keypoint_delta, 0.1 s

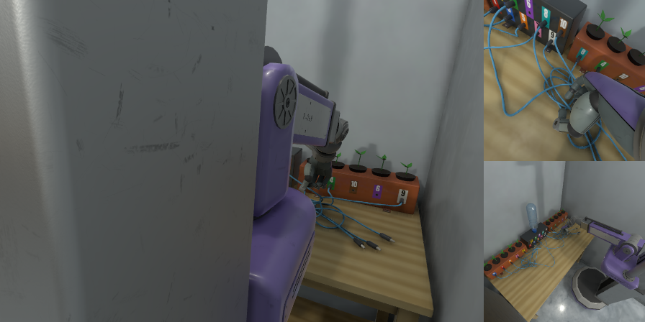R 203 372 907, -35 92 -17, 36 30 89, 8, tips 17 29 104, 18 68 106, 6 37 87, -9 32 79, -18 33 71. Base. Camera 444, 1 30 96, 100 -5 0

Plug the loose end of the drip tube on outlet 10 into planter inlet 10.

R497507477535502469519504482t500499500i500500500m500500500l500500500 B500500500
